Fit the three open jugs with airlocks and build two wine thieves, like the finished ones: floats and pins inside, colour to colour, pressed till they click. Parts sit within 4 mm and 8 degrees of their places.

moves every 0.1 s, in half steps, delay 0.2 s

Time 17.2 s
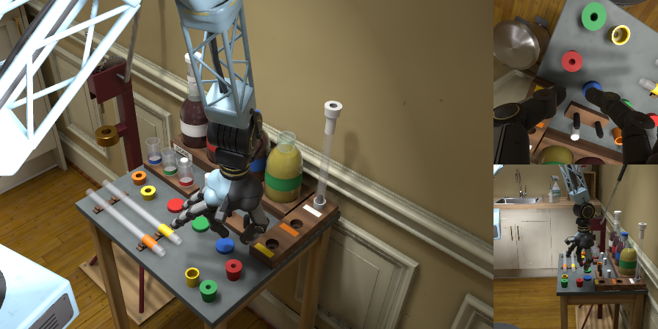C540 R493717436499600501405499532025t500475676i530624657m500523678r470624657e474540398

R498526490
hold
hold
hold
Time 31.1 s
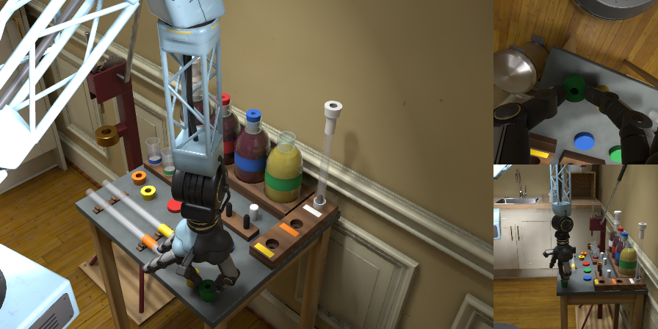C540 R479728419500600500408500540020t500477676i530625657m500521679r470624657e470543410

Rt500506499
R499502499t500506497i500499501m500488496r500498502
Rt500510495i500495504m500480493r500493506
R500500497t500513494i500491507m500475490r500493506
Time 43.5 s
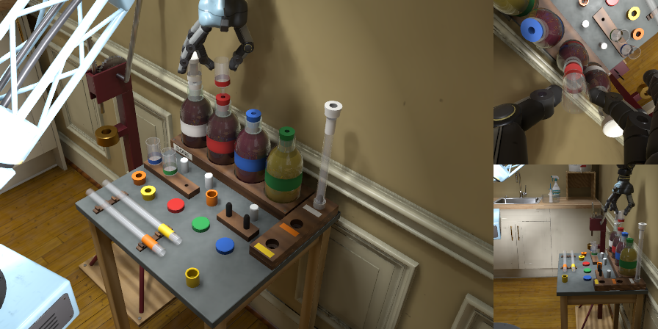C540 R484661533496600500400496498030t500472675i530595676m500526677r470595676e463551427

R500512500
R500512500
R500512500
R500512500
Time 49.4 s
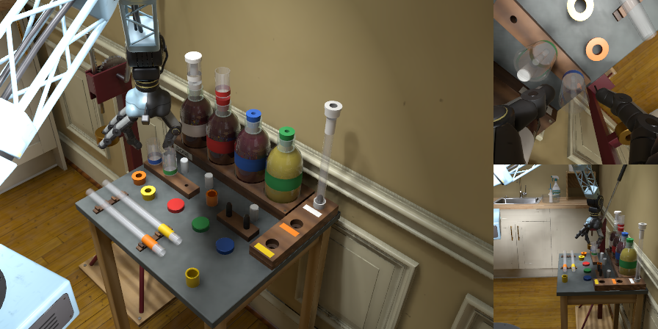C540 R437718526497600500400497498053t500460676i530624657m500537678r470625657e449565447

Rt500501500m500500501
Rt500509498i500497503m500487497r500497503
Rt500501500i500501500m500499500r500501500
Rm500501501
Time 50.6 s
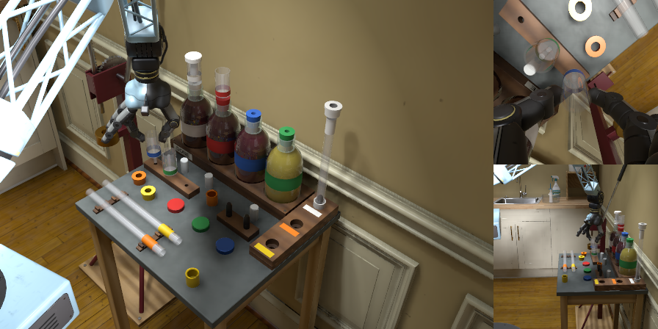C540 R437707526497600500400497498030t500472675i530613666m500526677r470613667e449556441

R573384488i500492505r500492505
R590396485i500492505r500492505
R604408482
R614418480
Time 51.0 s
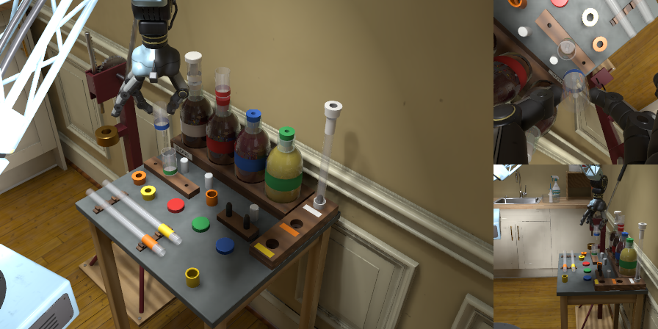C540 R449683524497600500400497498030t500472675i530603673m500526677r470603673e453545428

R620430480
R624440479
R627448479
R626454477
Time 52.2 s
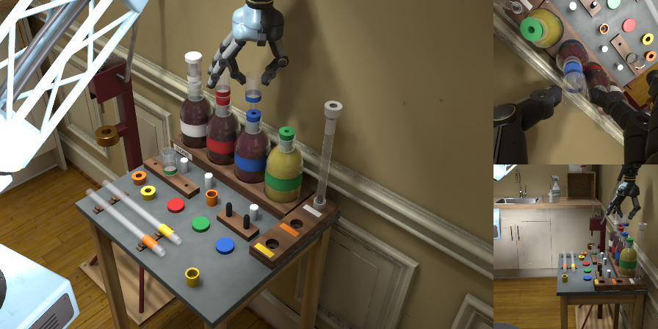C540 R504660515496600499400496498030t500472675i530599675m500526677r470598675e471547414

hold
R500504500
R500510500
R500512500
R500512500
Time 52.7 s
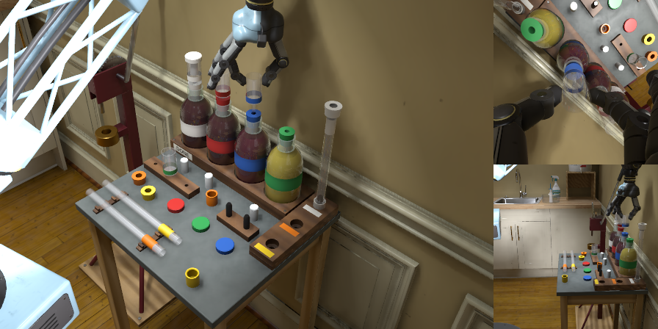C540 R504661515496600500400496498030t500472675i530599675m500526677r470598675e471547414

R500512500
R500512500
R500512500
R500510500
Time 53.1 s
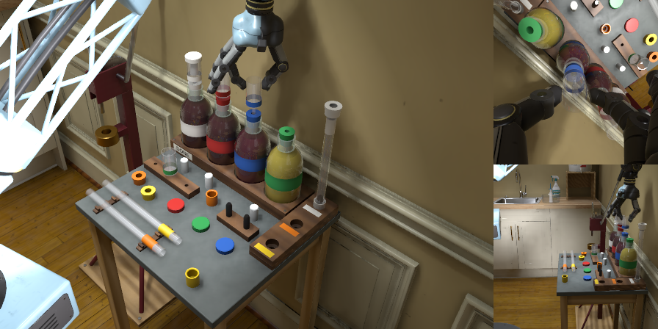C540 R504664515496600499400496498030t500472675i530599675m500526677r470598675e471548415

R500510500
R500512500
R499512499
R499512499
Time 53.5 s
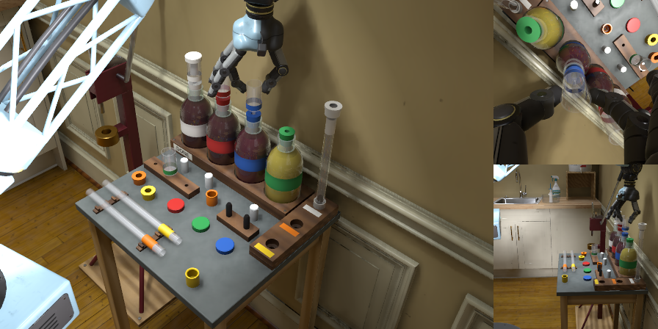C540 R504667515496600499400496498030t500472675i530599675m500526677r470598675e472549415

R500512500
R500512500
R500516500
R499522499
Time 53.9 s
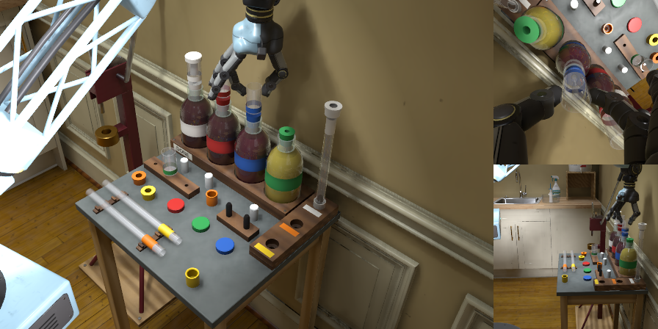C540 R504668515496600500400496498030t500472675i530599675m500526677r470598675e472549416

R499526499
R499530499
R500534500
R500538500t500532486m500452474r500501499
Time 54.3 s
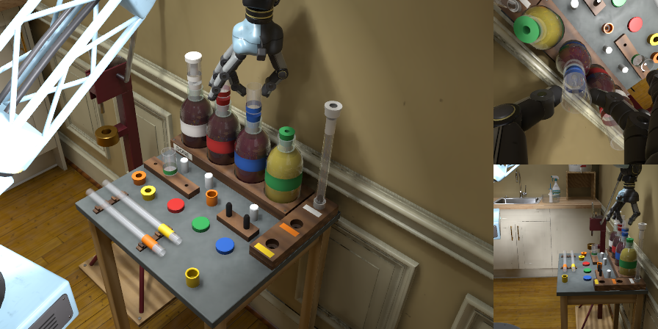C540 R504668515497600500400497498030t500472674i530599675m500526677r470598675e472550416

R499538499
R499538499
Rm500452475r500498501e513516504
R501504504500500500500
R500504500
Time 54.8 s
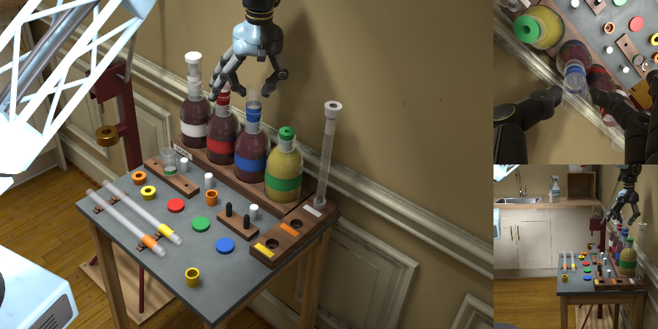C540 R504669515497600500400497498030t500473674i530599675m500526676r470599675e473550416

hold
R499506499
hold
hold
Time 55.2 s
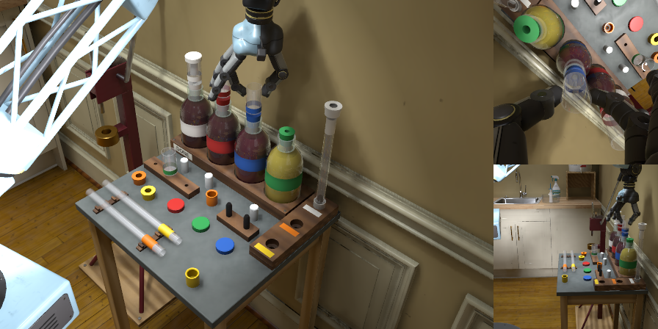C540 R504668515497600501400497498030t500473674i530599675m500526676r470597676e473550415

R499504499499500501500t500529488m500456479r500499500
R499502499t500514496m500478493
R499502499t500500499m500499500r500501500
Rt500499500m500500499r500501500
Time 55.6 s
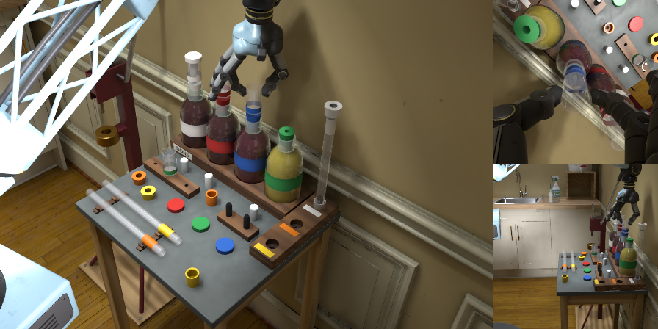C540 R504668515496600500400496498030t500472674i530599675m500526676r470596676e473550415

Rm500500499
R501498499t500501500m500501500
R499480499t500499500
R499462499t500495500i500505497m500505501r500505497
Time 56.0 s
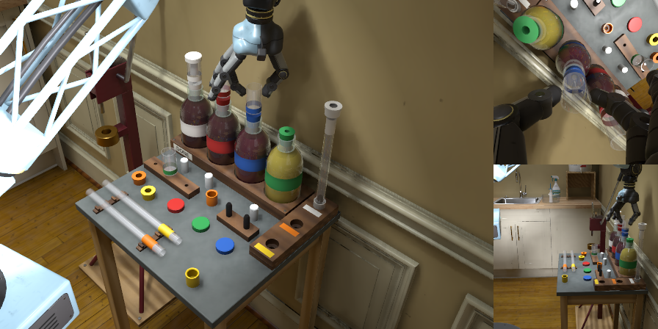C540 R504668515496600500400496498035t500470675i530599675m500528676r470597676e473550415

R494444497t500490500i500514491m500509501r500515491
R484442496t500490501i500519487r500516490
R452458489t500494501i500516489r500516489
R414482483t500498501i500512491r500514490
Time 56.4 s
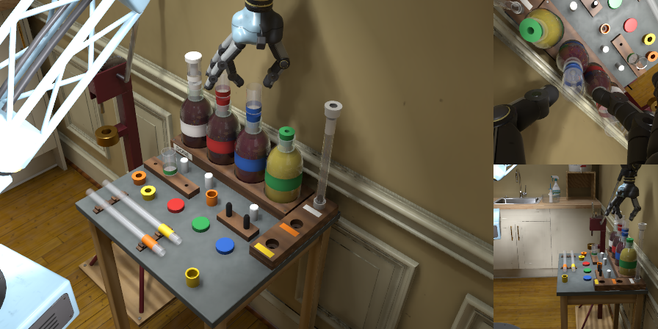C540 R503658514496600500400496498050t500462675i530611668m500536678r470609669e470545413

R382512480i500507494r500510492
R368536483i500505496r500506495
R370558490
R377572497
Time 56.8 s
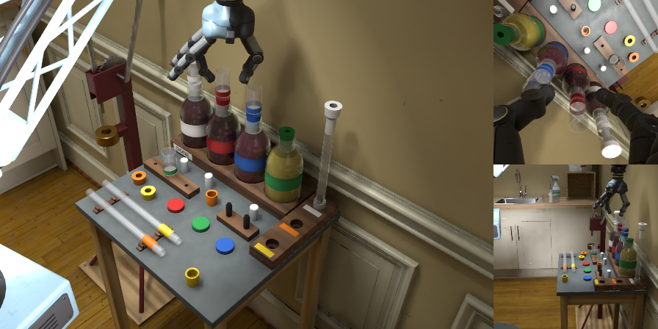C540 R481660511497600500400497499054t500460676i530623658m500537678r470623658e461536410

R388590505r500501499
R401606512499498501500
R421620518
R442628519
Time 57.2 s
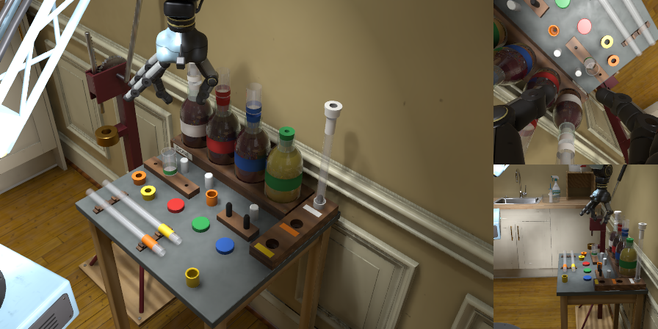C540 R457677511497600499400497498054t500460676i530625657m500537678r470624657e455539419

R463630515
R480624509
R492602503
R497578500
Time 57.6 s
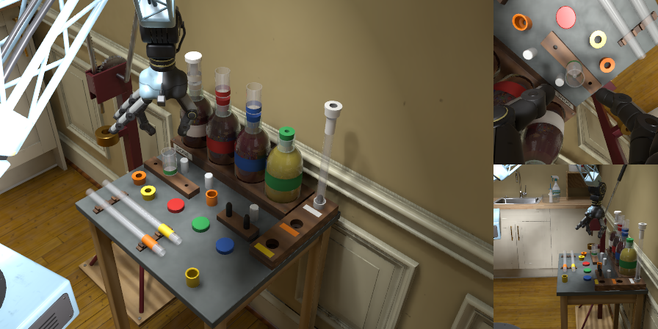C540 R449704514497600499400497498054t500460676i530625657m500537678r470625657e455552434

R501556499
R500542500
R501522501
hold
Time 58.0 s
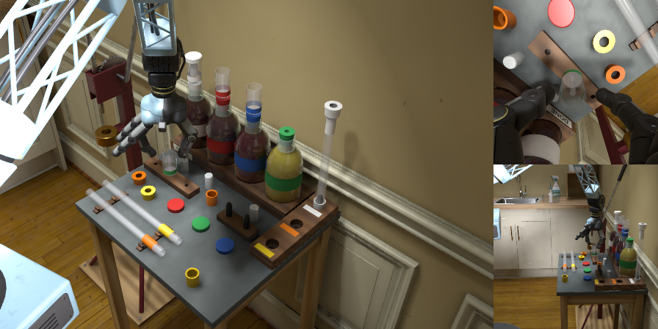C540 R448717514496600499400496498054t500460676i530625657m500537678r470625657e456560440

R501500499
hold
R500500500t500502500m500499501
R503500503t500506500m500496501
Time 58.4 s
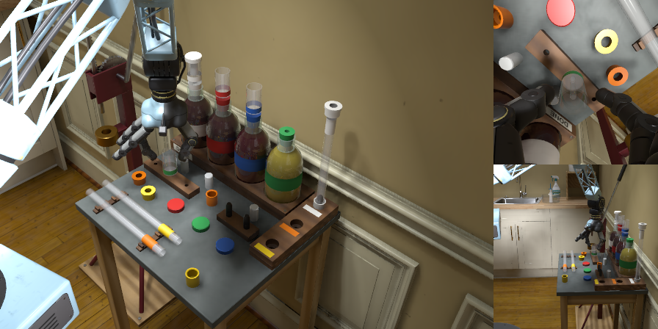C540 R448718514496600499400496498054t500460676i530625657m500537678r470625657e456561440

R504498504t500509500m500492500
Rt500511500m500490500
Rt500503499m500495499
R500500500t500514496i500497502m500479493r500495504
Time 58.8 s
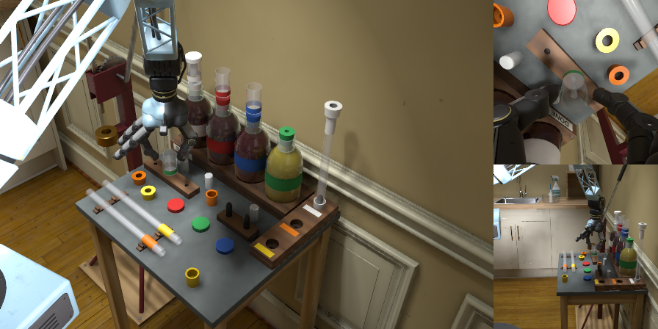C540 R449718515496600499400496498040t500468676i530625657m500530678r470625657e456561440

Rt500503499i500500499m500496499r500500501
Rt500516495i500498501m500479493r500497503
Rt500528489i500494505m500461482r500493505
Rt500534485i500493506m500452474
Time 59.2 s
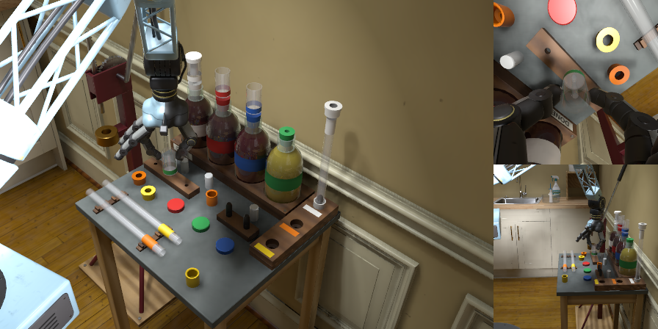C540 R449718515496600499400496498033t500471675i530623658m500526677r470623659e456561440

R500496500i500492506r500492506
R500478500i500492506m500452474r500492505
R503456497i500492505r500492505
R517428489t500532486i500492505r500492505
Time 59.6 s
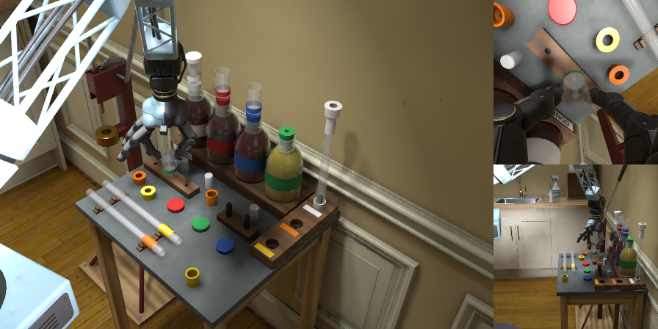C540 R449717515497600499400497498030t500472675i530613666m500526677r470612666e456560440

R534408477i500492505r500492505
R560400464i500492505r500492504
R582402457i500492504r500492504
R600406458i500492504r500493504
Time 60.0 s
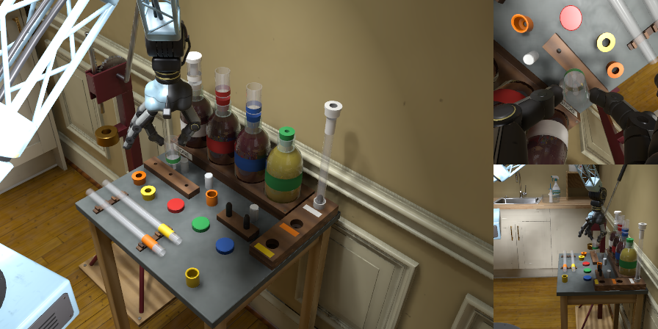C540 R455700511497600500400497497030t500473675i530604672m500526677r470602672e458549429

R607412459
R613418462
R616422468
R620426472
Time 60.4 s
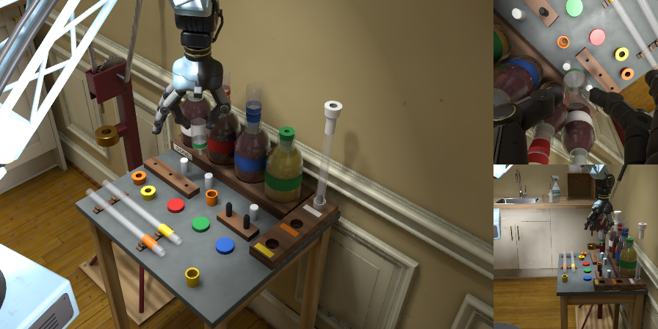C540 R477681502496600500400496497030t500473675i530596676m500526677r470596676e464540412

R623428477
R626434483
R624440487
R614454492
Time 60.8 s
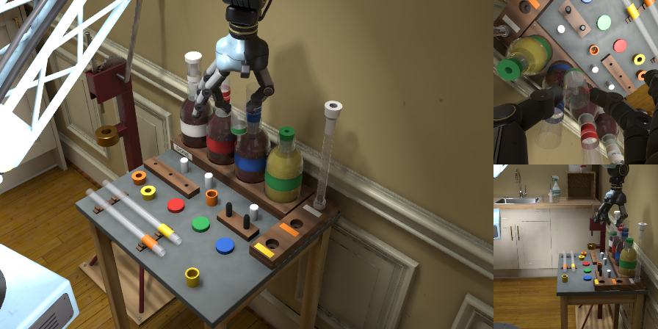C540 R502666497496600500400496498030t500473675i530596676m500526677r470595676e471539403

R598470498
R564494501
R534510502
R511512500
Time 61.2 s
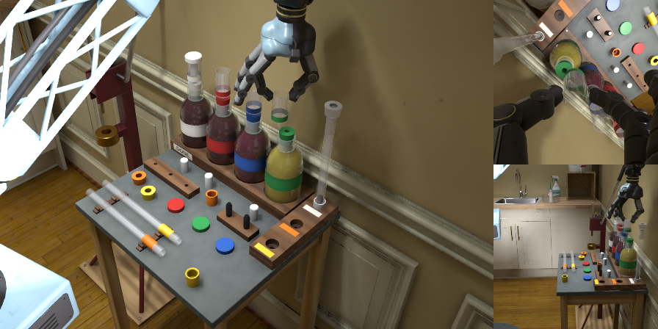C540 R522659496495600499400495498030t500473675i530596676m500526677r470595676e477544401

hold
R500504500
hold
hold
